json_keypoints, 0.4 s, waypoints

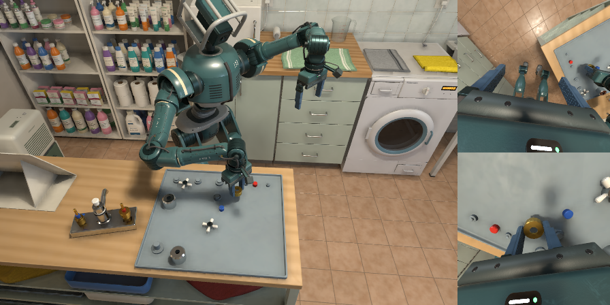R 468 -250 920, 0 0 -100, 2 -100 0, 38. L 495 87 1191, 0 0 -100, 0 -100 0, 110. Base. Camera 1053 -779 1837, -56 48 -68, 66 75 -2
{"right": {"points": [468.5, -249.9, 1040.3, 467.9, -220.8, 920.3, 468.9, -278.5, 920.2]}, "left": {"points": [494.8, 87.0, 1311.2, 494.7, 21.9, 1191.2, 494.7, 151.9, 1191.1]}, "base": [0.0, 0.0, 0.000]}

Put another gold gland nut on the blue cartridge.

{"right": {"points": [396.2, -377.2, 1078.9, 395.7, -356.0, 958.9, 394.7, -398.8, 959.0]}, "left": {"points": [494.2, 86.3, 1311.5, 494.2, 21.3, 1191.5, 494.2, 151.3, 1191.5]}}
